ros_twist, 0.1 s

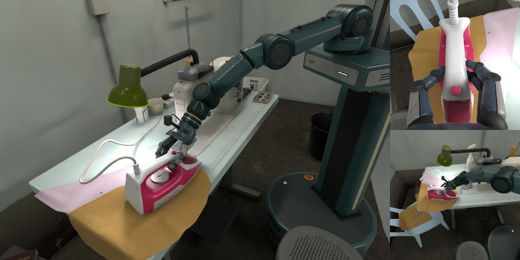R 757 185 93, 67 39 -64, 50 -86 0, 28, tips 0 -22 121, 10 24 123, -10 16 123. Camera 762 733 512, -15 -85 -51, -97 22 -7

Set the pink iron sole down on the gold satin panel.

twist: {linear: {x: 0.000, y: 0.000, z: 0.000}, angular: {x: 0.00, y: 0.00, z: 0.00}}
gripper: {position: 0.042}
thumb: {thumb_x: 0.000, thumb_y: -0.066, thumb_z: 0.010}
index: {index_x: 0.000, index_y: 0.056, index_z: 0.008}
middle: {middle_x: 0.000, middle_y: 0.104, middle_z: 0.006}
